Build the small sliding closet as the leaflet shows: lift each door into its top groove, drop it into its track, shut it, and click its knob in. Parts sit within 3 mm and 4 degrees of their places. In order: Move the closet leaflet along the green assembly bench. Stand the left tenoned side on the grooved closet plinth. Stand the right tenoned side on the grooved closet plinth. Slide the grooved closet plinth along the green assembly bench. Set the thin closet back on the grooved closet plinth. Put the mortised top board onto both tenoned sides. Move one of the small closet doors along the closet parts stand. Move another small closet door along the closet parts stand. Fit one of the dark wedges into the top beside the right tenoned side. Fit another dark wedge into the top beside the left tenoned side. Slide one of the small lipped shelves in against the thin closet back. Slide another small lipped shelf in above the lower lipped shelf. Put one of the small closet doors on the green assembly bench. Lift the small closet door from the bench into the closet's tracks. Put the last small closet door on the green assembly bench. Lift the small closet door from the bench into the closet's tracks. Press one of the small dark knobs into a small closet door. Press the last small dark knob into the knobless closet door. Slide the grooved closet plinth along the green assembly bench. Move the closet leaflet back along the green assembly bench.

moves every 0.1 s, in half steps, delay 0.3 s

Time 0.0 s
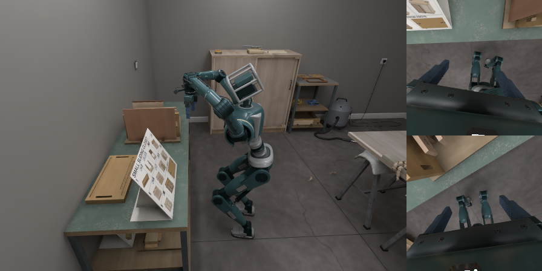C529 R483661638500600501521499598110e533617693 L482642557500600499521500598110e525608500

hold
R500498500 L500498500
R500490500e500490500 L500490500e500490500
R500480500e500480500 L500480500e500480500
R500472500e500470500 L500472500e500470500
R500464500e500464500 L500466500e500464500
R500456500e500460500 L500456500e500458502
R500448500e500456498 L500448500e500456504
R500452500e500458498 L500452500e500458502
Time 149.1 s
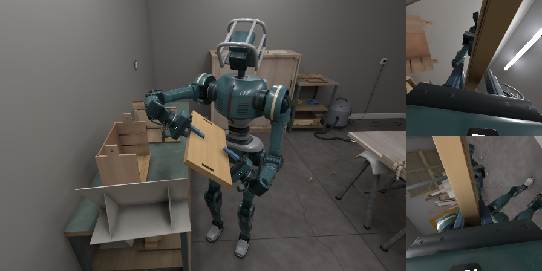C529 R500620445580559500441580502022e439603517 L516631440423444531559419497048e594680488

hold
L501500502500500500460
L501500502500500500460
L501500502500500500460
L501498502498500501461
hold
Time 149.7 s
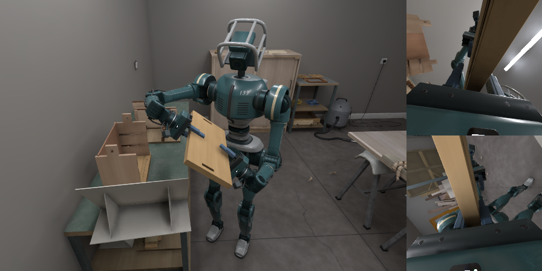C529 R500620445580559500441580502022e439603517 L514630441423444530558419497044e592679488

L501498502500500500500
L503498501
hold
hold
R501498502500500500526
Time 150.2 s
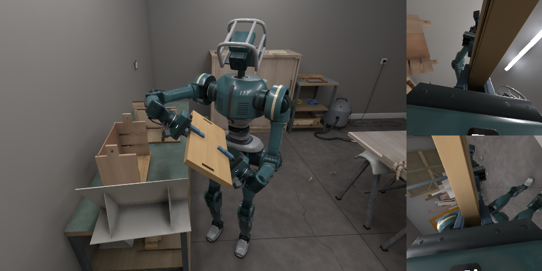C529 R500620445580559500441580502022e439603517 L514630441423444531558419498022e592679488

hold
hold
R498504501
hold
hold
R495494503
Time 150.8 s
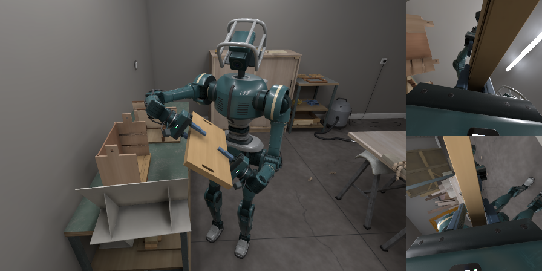C529 R500620445580559500441580502045e439603517 L514631441422446531557418498022e593679487

R481484502
R460470504
R442458503
R435450504
R438450505
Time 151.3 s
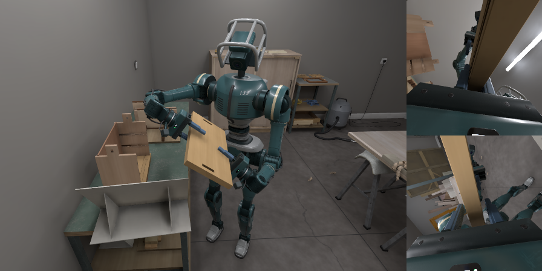C529 R498618445581559500441580502048e439602517 L514631441422445531557418498022e593679487

R452460505
R475480503
R491492500
R498498501
hold
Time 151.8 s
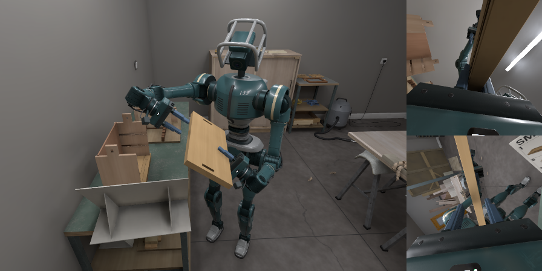C529 R482606446581559500441580502048e439596518 L514630441422445531557418498022e593679487

hold
hold
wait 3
R482512542501506511500e465498548
R463524581501512522500e437498592
R454526599503514525500e439500606
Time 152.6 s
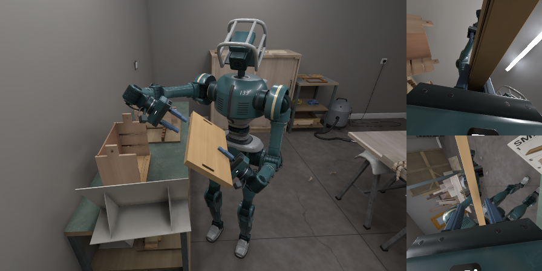C529 R480606446580559500441580502048e439596517 L514630441422445531557418498022e593679487

R457526596503514525500e453498602
R458528595505514524500e462498606
R457528596505512524500 L500494500
R455526596503512525500
R456526598503514525500
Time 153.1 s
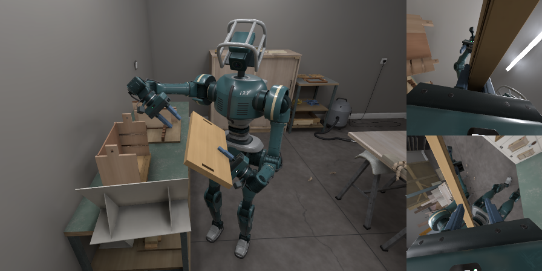C529 R470612467567574493427567511048e427596539 L514630441422445531557418498022e593680487

R457526596505514524500
R455526596506512526500
R455526596506512526500
R455524596505514524500
R455524596503514525500
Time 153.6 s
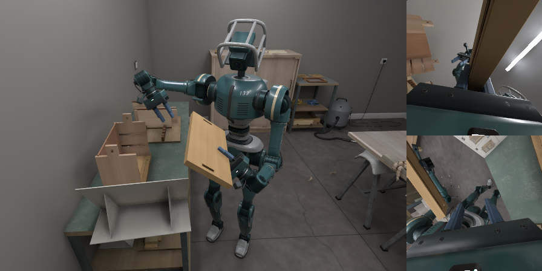C529 R458620493546588488416548524048e422597567 L514630441422445531557418498022e593680487

R457526596505512524500
R457526596505512524500
R455524596505514524500
R453524597505514524500
R455524596505514524500e558526585
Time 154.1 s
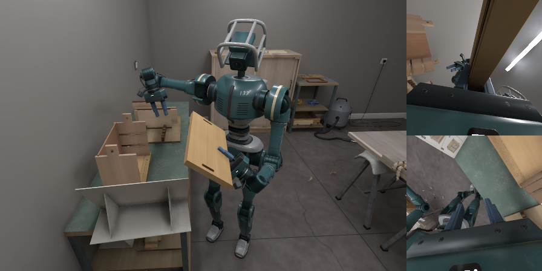C529 R445627520523596486411526536048e426601594 L514630441422445531557418498022e593680487

R458522593505512524500e563530577 Le496500502
R461518582504510522500e559528565
R476512553502508514500
R490506525
R496500506
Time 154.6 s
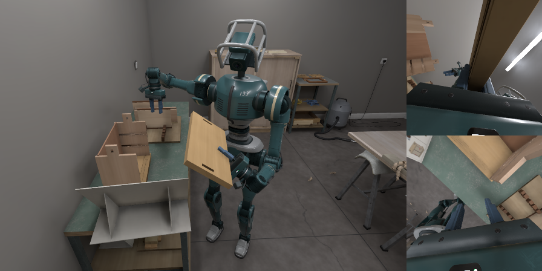C529 R433633545498599488412505548048e442608619 L514630441422445531557418498022e593680487

R499500503501500502500
hold
hold
R500500500
hold
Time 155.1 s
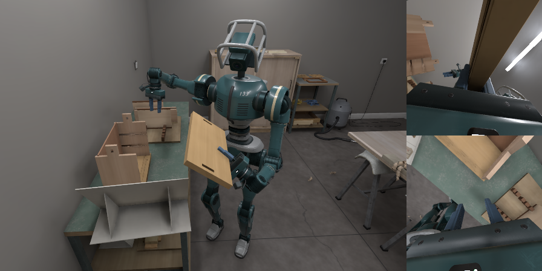C529 R431634551493599489413500550048e448610625 L514630441422445531557418498022e593680487

B500500499
B496498489
B490494472
B484490455
B480488445
B480488444
B483490452
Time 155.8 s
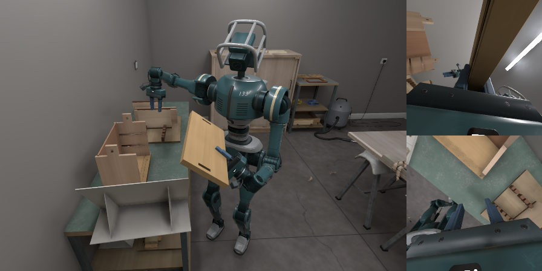C529 R431634557493599490415499553048e450609631 L510631444423445534557418495022e591680487

B488494467
B495497485
B497497488
B492492474
B486487456
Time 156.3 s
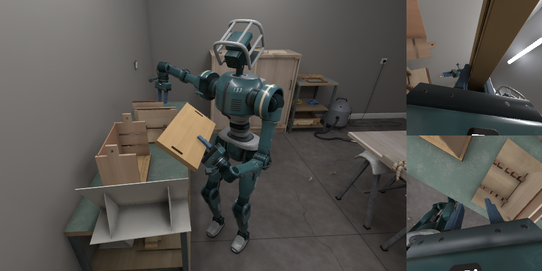C529 R435635591491599490427500568048e468610660 L492630467431445548555418485022e580680493

B483484446
B482484446
B485486453
B490491469
B496497488
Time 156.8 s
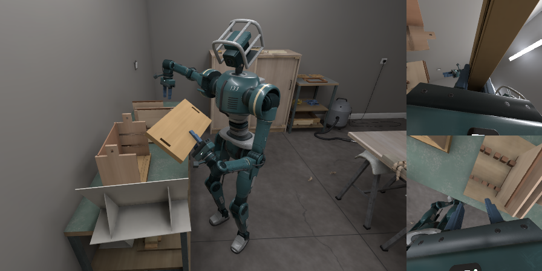C529 R440635613490599492436500577048e481610677 L482630482437445556553418479022e571680498

hold
hold
hold
hold
hold
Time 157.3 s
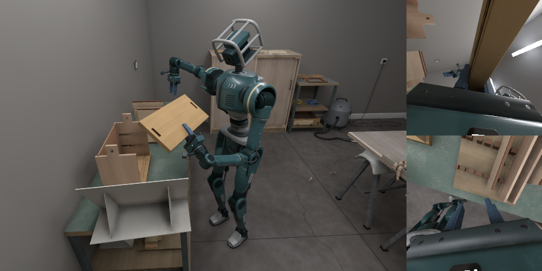C529 R447634630489599493444500583048e494610690 L475630496443445562551418474022e565680503

hold
hold
hold
L461496504496490489500
L420492507492478478500
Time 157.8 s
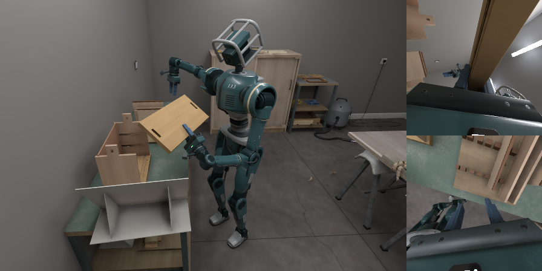C529 R446634630489599493443500582048e494610690 L475630496443445561551418474022e566680503

L403486508495474478500
L403482508496478479500
L403482508496480479500
L400480506495478478500
L397478506495478478500
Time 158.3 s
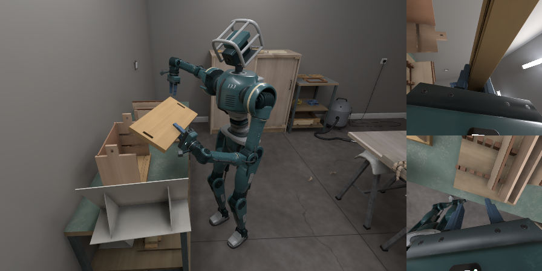C529 R446634630489599493444500583048e494610690 L460630497427459555540410485022e562679500

L395478505496478479500
L395482505497478482500e419460501
L398486505497480482500e415460521
L401490504498480483500e418456528
L411490505497482487500
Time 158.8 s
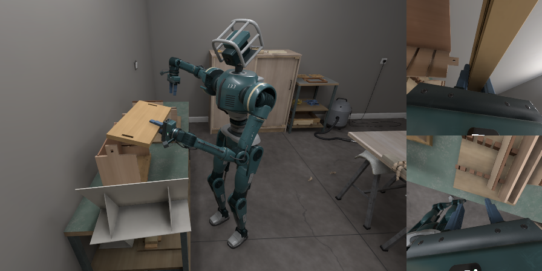C529 R446634630489599493444499583048e494610690 L431628498409484538516401496022e547671491

L445488504498488496500
L479488501500496503500
L497488497
L501488498501498506500
hold
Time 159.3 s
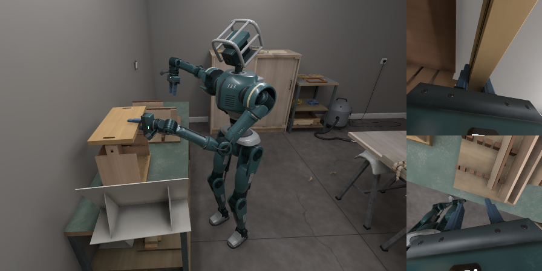C529 R446635630489599493444500583048e494609690 L406628499402504521497400501022e527660497

hold
hold
hold
L504502501501500508500
L509512502504498511500
